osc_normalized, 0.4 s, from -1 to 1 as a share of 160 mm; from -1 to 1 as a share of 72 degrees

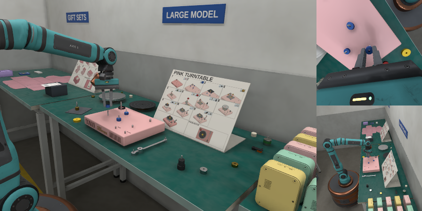R 361 341 111, 5 -16 -99, -97 -23 -1, 19. Base. Camera 579 -756 460, 2 95 -30, 100 -1 3

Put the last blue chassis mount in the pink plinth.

[-0.001, 0.000, -0.033, -0.002, 0.001, 0.000, 1.00, 0.000, 0.000, 0.000]
